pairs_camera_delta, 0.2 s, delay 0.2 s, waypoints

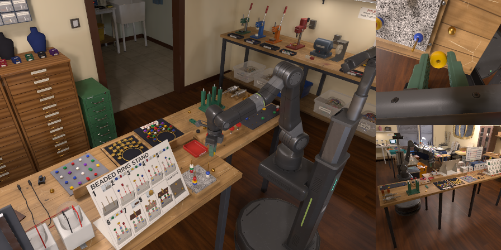R 125 136 1409, -1 82 57, 42 -51 75, 24. Base. Camera 1065, 1 -83 -56

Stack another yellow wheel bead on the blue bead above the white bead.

position x=-26 y=+25 z=-27 rotation rx=-0.5 ry=-0.1 rz=+0.2 grip=-4 | base forward=+0 left=+0 turn_left=+0.0
